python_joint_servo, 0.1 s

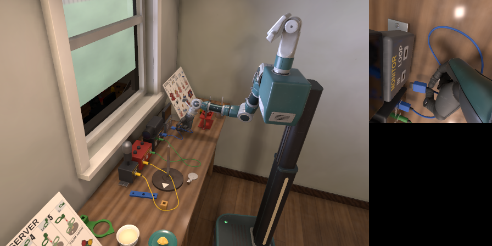R joints 4 24 13 80 -132 69 -75, 532 -319 51, 64 68 -36, -10 -39 -91, 0, tips 18 36 106, 19 52 109, 7 44 68, -10 41 60, -22 40 55. Torso joints 843. Base. Camera 409 1136 1006, 4 -85 -52, -99 -8 6
arm.servo_j([0.065, 0.410, 0.228, 1.401, -2.296, 1.209, -1.308])
arm.gripper.move(0.000)
arm.move_thumb(0.018, 0.036, 0.106)
arm.move_index(0.019, 0.052, 0.109)
arm.move_middle(0.007, 0.044, 0.068)
arm.move_ring(-0.010, 0.041, 0.060)
arm.move_little(-0.022, 0.040, 0.055)
torso.move(0.843)
base.move(0.000, 0.000, 0.000)

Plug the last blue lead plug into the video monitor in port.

arm.servo_j([0.096, 0.413, 0.239, 1.359, -2.276, 1.237, -1.265])
arm.move_thumb(0.018, 0.038, 0.105)
arm.move_index(0.020, 0.049, 0.106)
arm.move_middle(0.007, 0.044, 0.069)
arm.move_little(-0.021, 0.040, 0.055)
